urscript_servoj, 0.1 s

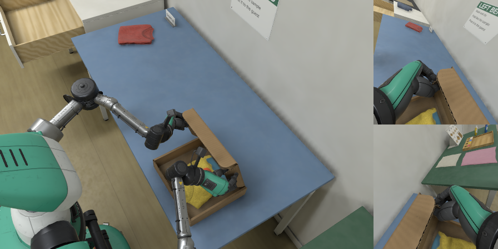R joints 94 39 -78 107 26 -99 160, 645 -151 239, 82 23 -52, 19 -97 -12, 0, tips 17 41 124, 23 55 127, 4 54 125, -12 51 121, -28 49 109. L joints 108 33 -93 105 37 -101 173, 635 124 239, 83 -18 -53, -13 -98 12, 0, tips 17 -41 123, 18 -55 126, 5 -54 125, -13 -52 120, -28 -49 109. Torso joints 198. Base. Camera 245 -504 1194, 31 52 -80, 87 -50 1
servoj([1.6466, 0.6764, -1.3684, 1.8699, 0.4559, -1.7291, 2.7987]) # right
rq_move(255) # right
set_thumb([0.017, 0.041, 0.124]) # right
set_index([0.023, 0.055, 0.127]) # right
set_middle([0.004, 0.054, 0.125]) # right
set_ring([-0.012, 0.051, 0.121]) # right
set_little([-0.028, 0.049, 0.109]) # right
servoj([1.8843, 0.5822, -1.6305, 1.8353, 0.6415, -1.7552, 3.0123]) # left
rq_move(255) # left
set_thumb([0.017, -0.041, 0.123]) # left
set_index([0.018, -0.055, 0.126]) # left
set_middle([0.005, -0.054, 0.125]) # left
set_ring([-0.013, -0.052, 0.120]) # left
set_little([-0.028, -0.049, 0.109]) # left
set_torso([0.198])
set_base([0.000, 0.000, 0.0000])

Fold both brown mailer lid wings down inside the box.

servoj([1.6068, 0.7143, -1.4067, 1.9645, 0.3551, -1.7170, 2.8853]) # right
set_thumb([0.015, 0.063, 0.114]) # right
set_index([0.019, 0.037, 0.120]) # right
set_middle([0.004, 0.048, 0.123]) # right
set_ring([-0.012, 0.047, 0.120]) # right
servoj([1.7244, 0.6099, -1.5329, 1.9314, 0.4433, -1.8087, 3.0274]) # left
set_thumb([0.014, -0.058, 0.115]) # left
set_index([0.019, -0.036, 0.118]) # left
set_middle([0.005, -0.045, 0.121]) # left
set_torso([0.199])
